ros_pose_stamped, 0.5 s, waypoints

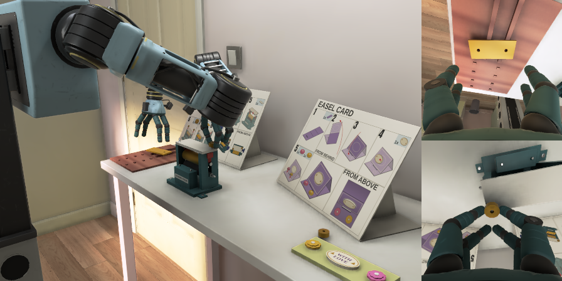R 477 -63 147, 12 -2 -99, 16 99 0, 20, tips 18 -18 131, 19 19 131, -19 9 128, -19 -8 128. L 467 326 86, -18 -4 -98, 24 -97 0, 109, tips 19 62 131, 19 -63 131, -19 -63 131, -19 63 131. Base. Camera -228 -994 479, 57 78 -27, 80 -60 -3
right_pose: {position: {x: 0.4770, y: -0.0632, z: 0.1472}, orientation: {x: 0.080, y: 0.995, z: -0.003, w: 0.059}}
right_gripper: {position: 0.0202}
right_thumb: {thumb_x: 0.0185, thumb_y: -0.0176, thumb_z: 0.1310}
right_index: {index_x: 0.0186, index_y: 0.0189, index_z: 0.1311}
right_middle: {middle_x: -0.0186, middle_y: 0.0088, middle_z: 0.1280}
right_ring: {ring_x: -0.0186, ring_y: -0.0084, ring_z: 0.1278}
left_pose: {position: {x: 0.4666, y: 0.3262, z: 0.0855}, orientation: {x: 0.988, y: 0.119, z: -0.094, w: 0.009}}
left_gripper: {position: 0.1086}
left_thumb: {thumb_x: 0.0190, thumb_y: 0.0622, thumb_z: 0.1309}
left_index: {index_x: 0.0186, index_y: -0.0626, index_z: 0.1310}
left_middle: {middle_x: -0.0186, middle_y: -0.0630, middle_z: 0.1311}
left_ring: {ring_x: -0.0186, ring_y: 0.0628, ring_z: 0.1311}
base: {forward: 0.0000, left: 0.0000, turn_left: 0.000}

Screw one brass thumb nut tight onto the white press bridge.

right_pose: {position: {x: 0.4732, y: -0.0494, z: 0.1478}, orientation: {x: -0.316, y: 0.947, z: 0.019, w: 0.055}}
right_gripper: {position: 0.0353}
right_thumb: {thumb_x: 0.0185, thumb_y: -0.0259, thumb_z: 0.1312}
right_index: {index_x: 0.0186, index_y: 0.0262, index_z: 0.1305}
right_middle: {middle_x: -0.0186, middle_y: 0.0211, middle_z: 0.1302}
right_ring: {ring_x: -0.0186, ring_y: -0.0211, ring_z: 0.1301}
left_pose: {position: {x: 0.4665, y: 0.3263, z: 0.0856}, orientation: {x: 0.988, y: 0.119, z: -0.094, w: 0.009}}
left_gripper: {position: 0.1087}
left_thumb: {thumb_x: 0.0190, thumb_y: 0.0624, thumb_z: 0.1309}
left_index: {index_x: 0.0186, index_y: -0.0625, index_z: 0.1311}
left_middle: {middle_x: -0.0186, middle_y: -0.0623, middle_z: 0.1310}
left_ring: {ring_x: -0.0186, ring_y: 0.0624, ring_z: 0.1308}
